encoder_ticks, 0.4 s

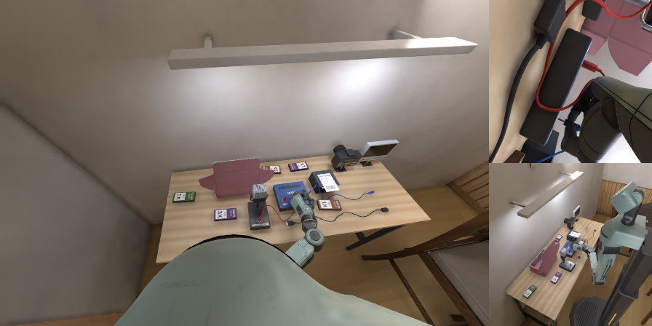R joints 65 -3 93 76 -52 -160, 461 -421 72, 59 -76 -26, 80 60 3, 0, tips 21 42 129, 24 66 132, 8 54 76, -14 52 68. Torso joints 676. Base. Camera 105 -15 852, 63 -12 -77, -19 -98 0
2789,2013,3112,2909,1461,227,0,21,42,129,24,66,132,8,54,76,-14,52,68,676,0,0,2048

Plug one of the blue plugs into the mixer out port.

2784,2017,3114,2905,1465,233,0,22,48,127,25,59,128,8,55,75,-14,52,67,676,0,0,2048
